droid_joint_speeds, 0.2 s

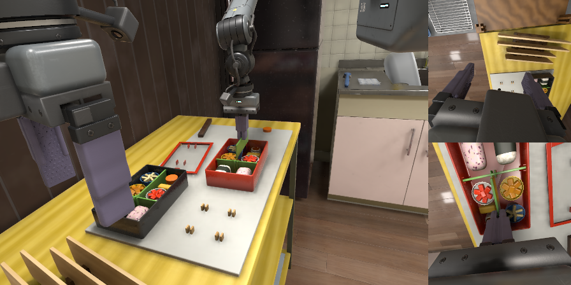R joints 98 32 -125 121 -58 -10 -88, 358 -151 957, 0 3 -100, 99 -13 0, 3. L joints 142 64 -144 112 -78 17 -166, 419 420 1151, 0 0 -100, 90 -43 0, 94. Torso joints 683. Base. Camera 244 593 1279, 24 -88 -41, -97 -23 -8

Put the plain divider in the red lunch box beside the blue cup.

[-0.03, -0.06, 0.00, -0.05, -0.04, 0.01, 0.02, 0.95, 0.01, 0.00, 0.00, 0.00, -0.01, 0.01, 0.00, 0.00, -0.006, 0.000, 0.000, 0.00]
